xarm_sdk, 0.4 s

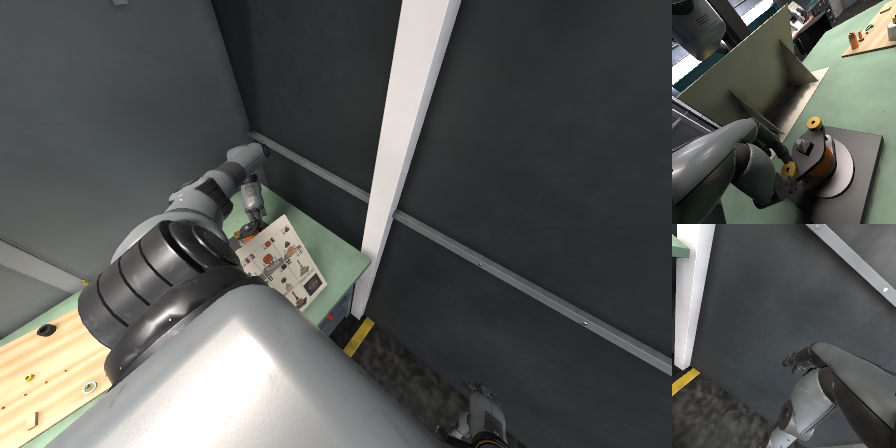R 294 -197 834, 1 1 -100, 100 0 1, 96, tips 17 -13 122, 29 106 123, 6 107 125, -18 107 121. L 328 617 900, -1 -6 -100, 50 87 -6, 6, tips 17 -31 123, 25 -63 124, 6 -45 64, -14 -43 56. Base. Head 40 52. Camera 108 49 1543, 48 40 -78, 64 -77 0
right.set_servo_cartesian([293.6, -196.9, 834.2, 179.6, -0.4, 90.0])
right.set_gripper_position(850)
right.move_thumb(16.8, -12.8, 121.9)
right.move_index(29.1, 106.0, 123.5)
right.move_middle(5.6, 107.0, 124.6)
right.move_ring(-18.0, 106.8, 121.1)
left.set_servo_cartesian([328.0, 616.7, 900.4, -176.6, 1.0, 150.2])
left.set_gripper_position(57)
left.move_thumb(16.7, -30.8, 122.9)
left.move_index(24.9, -62.7, 124.3)
left.move_middle(5.6, -44.9, 63.8)
left.move_ring(-13.6, -43.3, 56.0)
base.move(0.0, 0.0, 0.0)
head.move(40.0, 51.6)

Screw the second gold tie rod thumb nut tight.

right.set_servo_cartesian([293.3, -196.9, 834.3, 179.6, -0.4, 90.0])
right.move_thumb(16.8, -12.7, 121.9)
right.move_index(29.1, 105.9, 123.5)
left.set_servo_cartesian([327.4, 616.7, 900.3, -176.5, 1.0, 150.2])
left.set_gripper_position(89)
left.move_thumb(16.3, -28.0, 122.8)
left.move_index(25.0, -65.5, 124.5)
left.move_ring(-13.5, -43.3, 55.9)
